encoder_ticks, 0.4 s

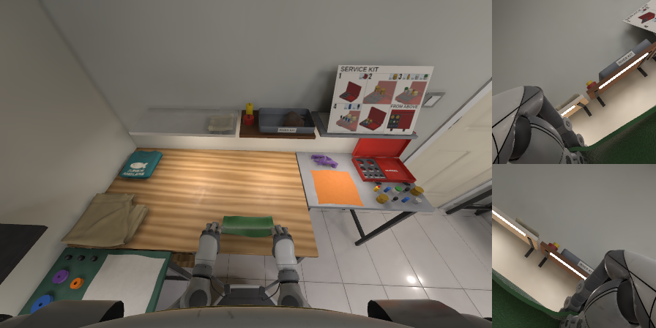R joints -24 26 -48 106 -107 -47 115, 364 -115 190, 78 1 -62, 62 1 78, 0, tips 17 42 135, 25 53 135, 8 55 137, -11 51 132. L joints -19 30 -51 106 -103 -47 115, 376 107 190, 78 -8 -62, -62 6 -79, 0, tips 17 -41 135, 25 -51 135, 6 -53 136, -11 -51 131. Torso joints 931. Base. Head 0 48. Camera 129 0 848, 67 0 -74, 0 -100 0
1774,2341,1507,3256,836,1508,3352,0,17,42,135,25,53,135,8,55,137,-11,51,132,1828,2385,1471,3255,871,1517,3360,0,17,-41,135,25,-51,135,6,-53,136,-11,-51,131,931,0,0,2048,2047,2595

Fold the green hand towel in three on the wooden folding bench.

1780,2324,1539,3320,905,1557,3256,0,24,87,109,18,28,122,5,38,128,-11,52,132,1835,2364,1503,3314,944,1562,3258,0,24,-86,109,18,-28,122,5,-38,128,-11,-51,131,931,0,0,2048,2047,2595
